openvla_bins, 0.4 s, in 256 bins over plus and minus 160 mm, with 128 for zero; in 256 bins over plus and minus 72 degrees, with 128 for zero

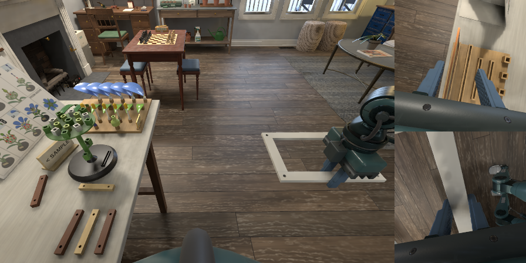R 331 114 456, 0 75 66, 0 66 -75, 26. L -809 140 305, -4 33 94, 100 2 3, 52. Base. Head 0 42. Camera 534, 0 -74 -67

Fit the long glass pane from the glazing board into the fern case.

128 128 128 128 128 128 41 125 173 149 129 127 129 120 128 128 128 128 128
